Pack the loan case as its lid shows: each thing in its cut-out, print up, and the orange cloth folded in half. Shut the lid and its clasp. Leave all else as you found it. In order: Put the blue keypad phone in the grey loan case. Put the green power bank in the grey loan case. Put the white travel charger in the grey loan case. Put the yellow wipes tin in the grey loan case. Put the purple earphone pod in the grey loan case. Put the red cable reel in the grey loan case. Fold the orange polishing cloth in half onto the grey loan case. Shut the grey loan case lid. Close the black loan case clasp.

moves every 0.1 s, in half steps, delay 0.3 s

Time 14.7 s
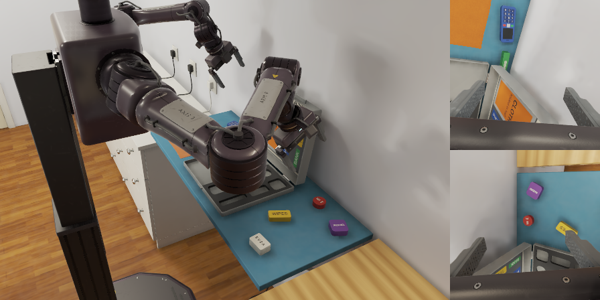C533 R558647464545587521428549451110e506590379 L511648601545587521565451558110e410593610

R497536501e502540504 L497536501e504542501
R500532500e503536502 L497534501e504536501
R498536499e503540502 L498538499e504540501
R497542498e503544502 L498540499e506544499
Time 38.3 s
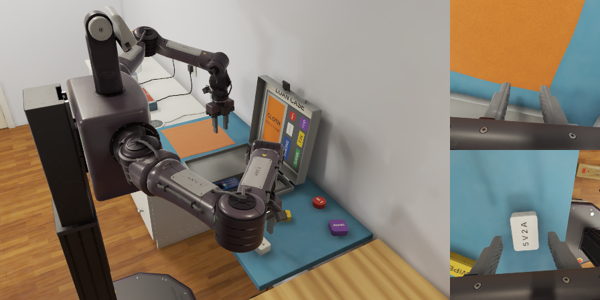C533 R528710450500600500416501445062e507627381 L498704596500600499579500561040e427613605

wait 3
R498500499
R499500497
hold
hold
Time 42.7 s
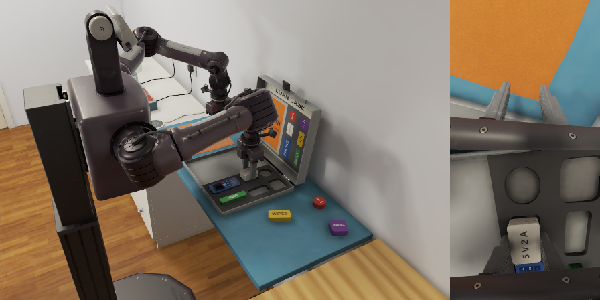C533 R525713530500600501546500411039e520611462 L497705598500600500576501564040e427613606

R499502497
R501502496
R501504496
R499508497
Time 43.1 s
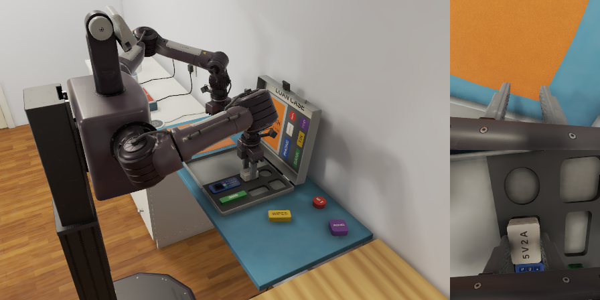C533 R524713530500600501546500411039e520611462 L497705599500600500576501564040e427613606

R498510499
R498510499498500499500
R499508497
R498504496500500500500
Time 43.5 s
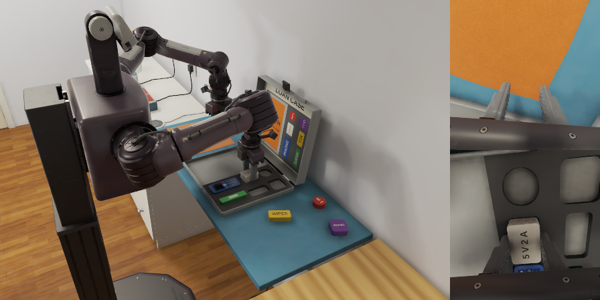C533 R525714530500600501546500411039e520612462 L497705598500600500576501564040e427613606

hold
hold
hold
hold
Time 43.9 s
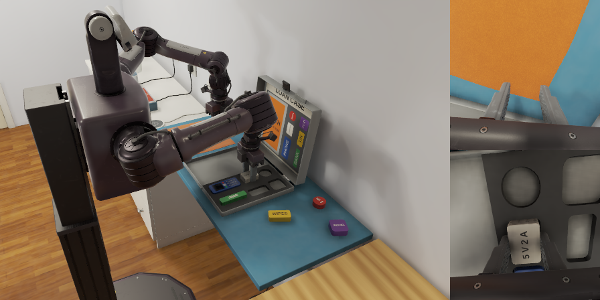C533 R525716530500600500546500411039e520613463 L497705599500600500576501564040e427613606

hold
R501500496
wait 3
R498500496500500500510
hold
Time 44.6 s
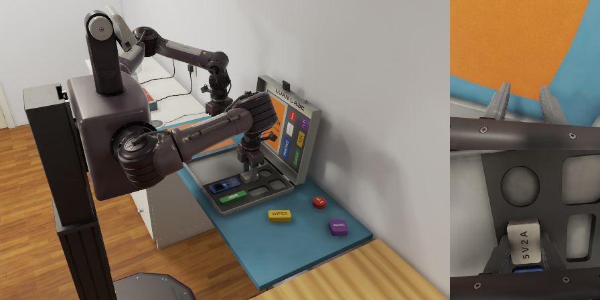C533 R525716530500600500546500411039e520613463 L497705598500600500576501564040e427613606

hold
R499500497
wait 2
R499488497
R499468497
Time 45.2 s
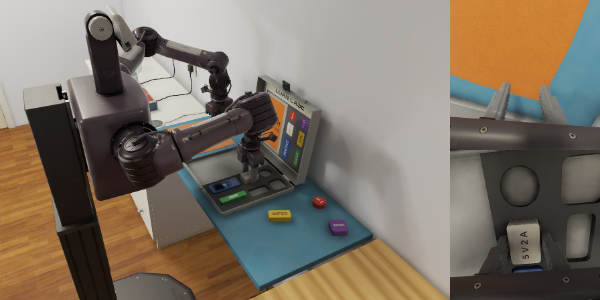C533 R525716530500600500546500411049e521613462 L497705598500600500576501564040e427613606

R505456482500506500507
R517454454500514500500
R527464429500518500500
R535482415500522500500
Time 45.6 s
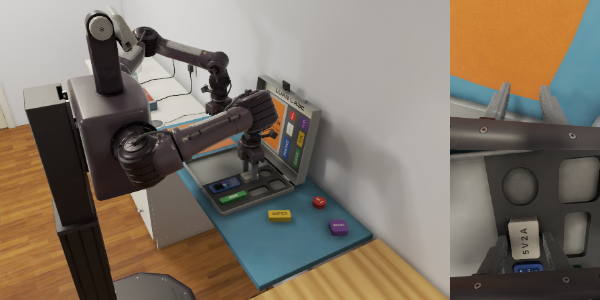C533 R525713530500600500546500411049e520611462 L497705598500600500576501564040e427613606

R537496411500522500500
R538500410500522500500
R535498410500522500500e505498426
R535498410500522500500e500498430
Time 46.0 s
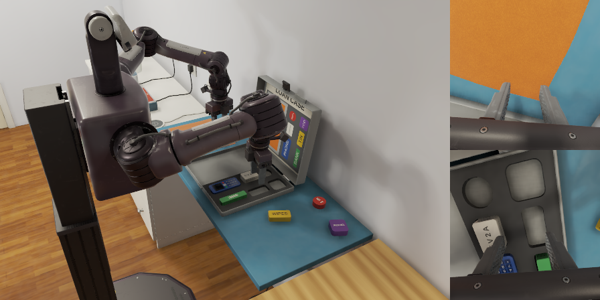C533 R532706514500600500531500405056e524607447 L497705598500600500576501564040e427613606

R537502411499522502500e497502430
R536506413500520500500
R528514427500518500500
R518526452500514500500
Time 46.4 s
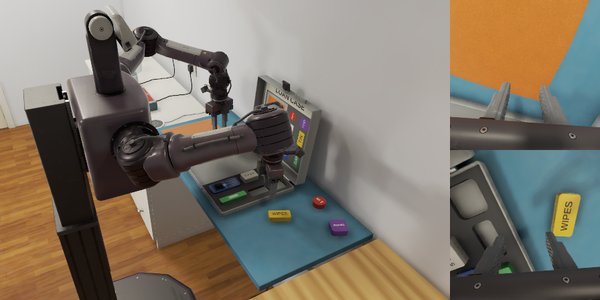C533 R540706494500600500515500401056e525607429 L497705598500600499576501564040e427613606

R510524475498510499500
R502512489
hold
hold
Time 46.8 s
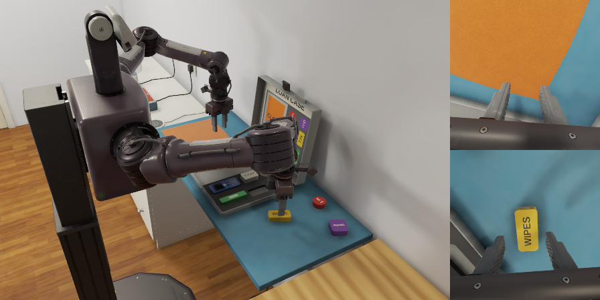C533 R546710481500600500502500400056e524609417 L497704598500600500576501564040e427613606

hold
R498498499
hold
R499498502
hold
